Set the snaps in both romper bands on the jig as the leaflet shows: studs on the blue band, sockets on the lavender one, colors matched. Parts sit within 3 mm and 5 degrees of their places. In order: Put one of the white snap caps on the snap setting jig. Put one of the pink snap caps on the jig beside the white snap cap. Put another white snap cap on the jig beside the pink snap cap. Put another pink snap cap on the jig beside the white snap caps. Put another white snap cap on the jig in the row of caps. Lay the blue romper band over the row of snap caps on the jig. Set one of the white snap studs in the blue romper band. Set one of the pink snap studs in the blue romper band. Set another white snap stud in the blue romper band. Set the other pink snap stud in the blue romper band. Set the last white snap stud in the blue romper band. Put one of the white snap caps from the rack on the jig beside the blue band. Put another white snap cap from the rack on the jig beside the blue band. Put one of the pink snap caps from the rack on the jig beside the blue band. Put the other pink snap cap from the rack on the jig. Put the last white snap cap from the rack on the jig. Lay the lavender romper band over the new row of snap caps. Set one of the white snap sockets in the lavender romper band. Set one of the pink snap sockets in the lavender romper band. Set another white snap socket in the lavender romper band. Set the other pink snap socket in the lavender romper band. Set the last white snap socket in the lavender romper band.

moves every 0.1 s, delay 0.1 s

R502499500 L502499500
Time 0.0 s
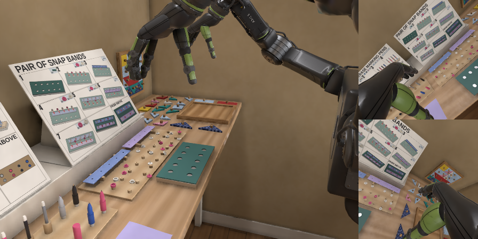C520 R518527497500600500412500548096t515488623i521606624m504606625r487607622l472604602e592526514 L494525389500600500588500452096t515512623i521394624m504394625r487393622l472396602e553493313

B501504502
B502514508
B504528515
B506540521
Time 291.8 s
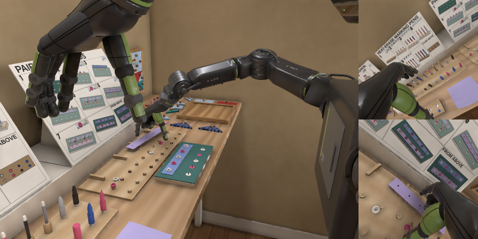C520 R476596482499600500406500533060t515495624i515596625m507544574r490540566l479539559e573535492 L475525335500600500594500466096t515512623i521394624m504394625r487393622l472396602e545493268

R497495503500505500500t500511491i501486483
R495497505500506500500t501512484i501489486
R495499508500507500500t501511486i501490490
R496502508501507499500t500511491i500498498
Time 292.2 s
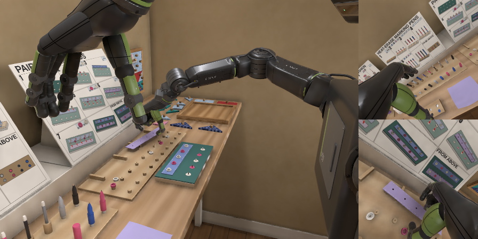C520 R474595484500600499408500540032t517513612i516577609m507544574r490540566l479539559e571534491 L475525335500600500594500466096t515512623i521394624m504394625r487393622l472396602e545493268

R496504507501507500500t499503497i500496500
R497505506500505500500t500501499i500499499
R499505504500503500500t500502499i500497498m500500498r500500498l500500499
R500505501t501503500i500499500m499500500r500499500l500500501
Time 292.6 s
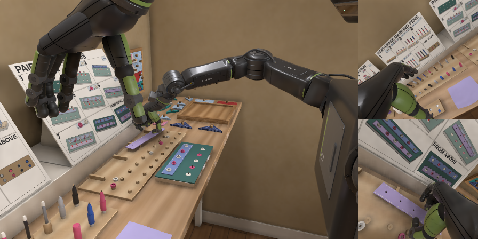C520 R472597487500600500412500548024t516519606i517573607m507544574r490540566l479539559e569535489 L475525335500600500594500466096t515512623i521394624m504394625r487393622l472396602e545493268

R500504500t500501500i500498500r500500499l501500500
R500502500t500501500i500497500m500500498r500501498l500501498
Ri500500501m500500501r500500501l501500500
Ri500501500r500500501l500500501
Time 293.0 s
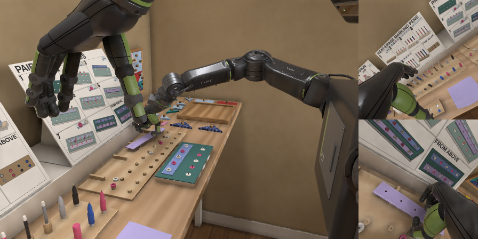C520 R472599487500600500412500548021t516521606i517570607m506544573r490541564l479540558e568536489 L475525335500600500594500466096t515512623i521394624m504394625r487393622l472396602e545493268

Rm500500502
hold
R501501500
R502504500
R502505500
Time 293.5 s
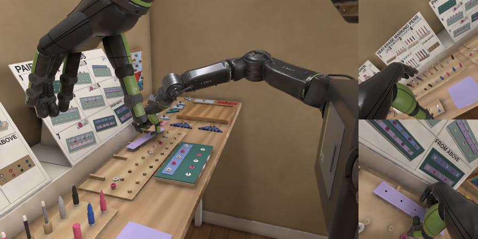C520 R472600487500600500412500548021t516522606i517572607m506544575r490540566l479539560e568536489 L475525335500600500594500466096t515512623i521394624m504394625r487393622l472396602e545493268

R501504500
R501504499
R501504499
R501503500
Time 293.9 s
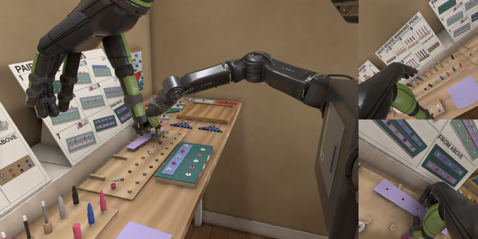C520 R472602487500600500412500548021t516522606i517572607m506544575r490540566l479539560e568537489 L475525335500600500594500466096t515512623i521394624m504394625r487393622l472396602e545493268

hold
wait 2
R500499500
R500500500
R500501499
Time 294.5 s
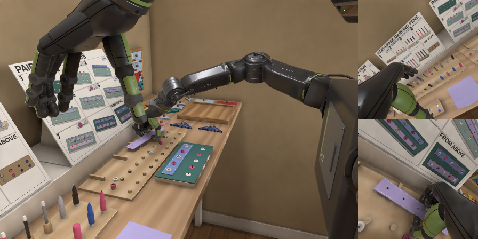C520 R472603488500600500412500548021t516522606i517572607m506544575r490540566l479539560e568538489 L475525335500600500594500466096t515512623i521394624m504394625r487393622l472396602e545493268

hold
R501499500
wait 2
Rt501504500i500496500
hold
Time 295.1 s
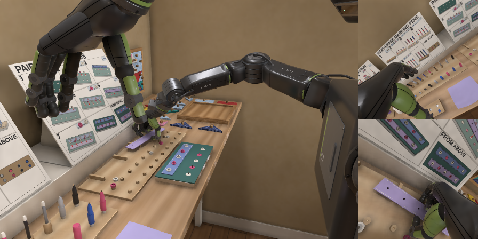C520 R472603488500600500412500548021t516522606i517572607m506544575r490540566l479539560e567538489 L475525335500600500594500466096t515512623i521394624m504394625r487393622l472396602e545493268

Rt501502500i500500501
Rt500501500i500499500m500500498r500500499l500500499
Ri500498499m500500497r500500497l500500497
Rt500502499i501496498m500500497
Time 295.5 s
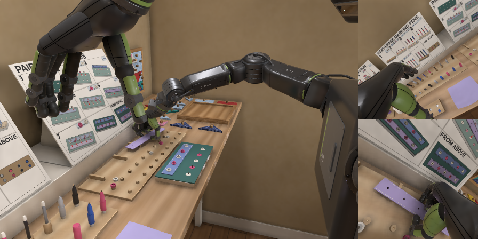C520 R472603488500600500412500548018t517524606i517570608m506544574r490540565l479539559e567538489 L475525335500600500594500466096t515512623i521394624m504394625r487393622l472396602e545493268

Rt500503499m500500497r500500497l501500497
Ri500497499m500500497r500500497l501501498
Ri500498500m500500497l500501498
Rm500500497r500501498l500501498
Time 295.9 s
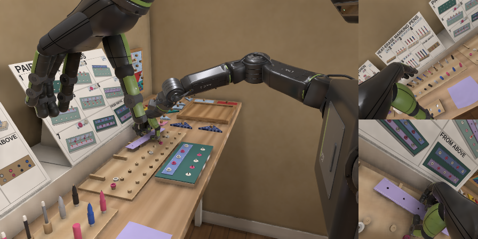C520 R472603488500600500412500548017t517525606i517569607m506544570r490540561l479540556e567538489 L475525335500600500594500466096t515512623i521394624m504394625r487393622l472396602e545493268

Rm500500497r500501498
Ri500497500
hold
R501498500
R501496500
